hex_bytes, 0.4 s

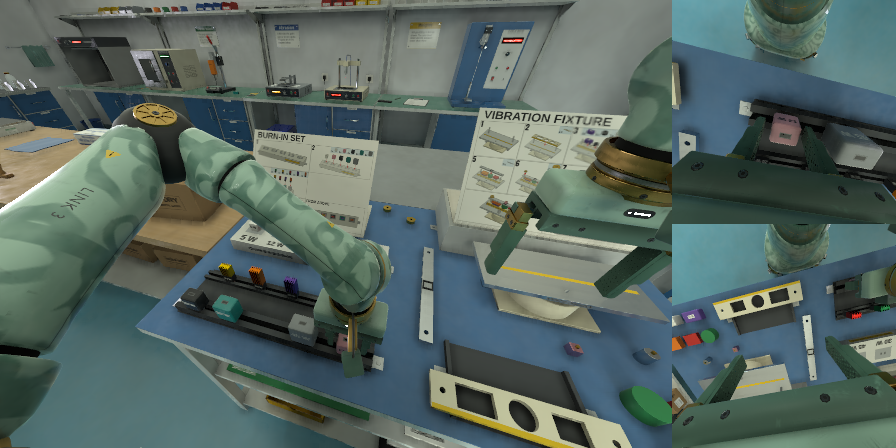R 257 217 172, 0 100 0, -96 0 28, 110. L 22 440 187, -2 100 -1, -96 -1 27, 52. Base. Camera 455, 0 63 77, 100 0 0

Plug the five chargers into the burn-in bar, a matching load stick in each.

8008008008008008000008038018A2800800800875800800800
